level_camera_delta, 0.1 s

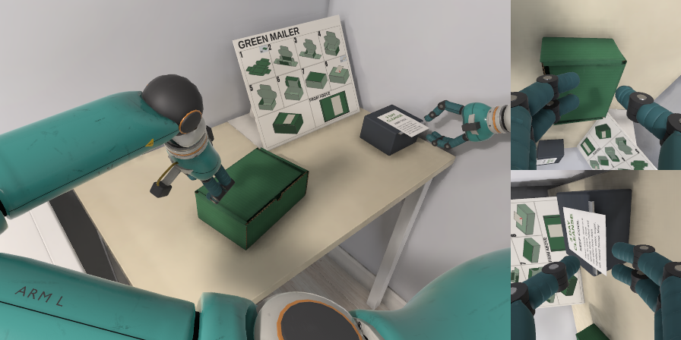R 456 511 798, -49 56 67, 32 83 -46, 29, tips 0 -24 145, 12 23 147, -12 23 147. L -83 435 491, 5 90 43, -80 -22 55, 33, tips 0 27 145, 12 -23 147, -12 -23 146. Base. Camera 617, 1 64 77, 100 -2 0

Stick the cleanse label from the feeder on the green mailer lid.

R500499500500500500501t500499501i500501500m500500500 L500500500500500500491t500497500i500506500m500505500 B500500500
